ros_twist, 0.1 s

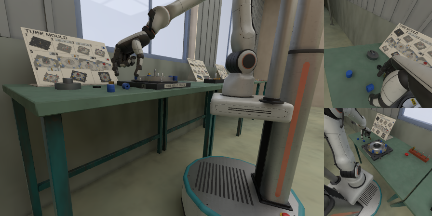R 547 324 895, -5 24 -97, 98 21 0, 44, tips 21 22 177, 21 111 178, 9 62 106, -14 57 94, -31 55 85. Base. Camera 161 920 888, 33 -92 -21, -94 -34 3

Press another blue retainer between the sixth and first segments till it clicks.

twist: {linear: {x: 0.001, y: -0.010, z: -0.010}, angular: {x: 0.07, y: 0.01, z: 0.42}}
gripper: {position: 0.030}
thumb: {thumb_x: -0.001, thumb_y: 0.025, thumb_z: 0.000}
index: {index_x: -0.001, index_y: -0.036, index_z: 0.001}
middle: {middle_x: 0.000, middle_y: 0.000, middle_z: 0.000}
ring: {ring_x: 0.000, ring_y: 0.000, ring_z: 0.000}
little: {little_x: 0.000, little_y: 0.000, little_z: 0.000}
cmd_vel: {linear: {x: 0.000, y: 0.000}, angular: {z: 0.00}}
